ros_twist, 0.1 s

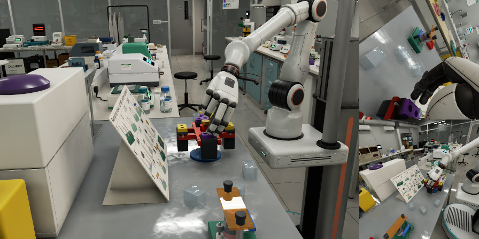R 429 246 993, 45 -4 -89, 15 99 4, 36, tips 21 36 176, 34 92 178, 9 94 177, -14 61 80, -31 59 73. Base. Camera 652 1279 1374, -10 -94 -31, -99 11 -2

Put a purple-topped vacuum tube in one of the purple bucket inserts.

twist: {linear: {x: 0.000, y: -0.004, z: 0.066}, angular: {x: 0.00, y: 0.00, z: 0.00}}
gripper: {position: 0.041}
thumb: {thumb_x: 0.000, thumb_y: 0.000, thumb_z: 0.000}
index: {index_x: 0.000, index_y: 0.000, index_z: 0.000}
middle: {middle_x: 0.000, middle_y: 0.004, middle_z: 0.011}
ring: {ring_x: 0.000, ring_y: -0.024, ring_z: 0.005}
little: {little_x: 0.008, little_y: -0.023, little_z: 0.055}
cmd_vel: {linear: {x: 0.000, y: 0.000}, angular: {z: 0.00}}
